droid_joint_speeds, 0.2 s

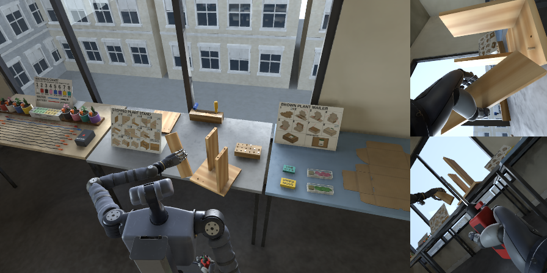R joints -37 19 -43 66 30 88 55, 129 -121 625, 69 72 7, 68 -68 27, 0, tips 24 33 125, 21 47 113, 6 33 95, -8 32 95, -26 44 104. L joints 79 42 -88 115 3 -31 20, 603 12 986, 90 -13 -42, -1 95 -32, 74, tips 16 -7 124, 21 -96 126, 4 -96 125, -12 -96 122, -28 -93 108. Torso joints 610. Base. Camera -566 -307 2225, 73 9 -67, 5 -100 -8

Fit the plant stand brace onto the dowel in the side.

[-0.01, 0.01, 0.00, 0.02, 0.00, -0.01, -0.01, 1.00, 0.000, 0.000, 0.000, 0.000, 0.000, 0.000, 0.000, 0.000, 0.000, 0.000, 0.000, 0.000, 0.000, 0.000, 0.000, -0.03, -0.16, -0.06, 0.06, -0.52, 0.16, -0.08, 0.39, 0.000, 0.000, 0.000, 0.000, 0.000, 0.000, 0.000, 0.000, 0.000, 0.000, 0.000, 0.000, 0.000, 0.000, 0.000, -0.004, 0.000, 0.000, 0.00]
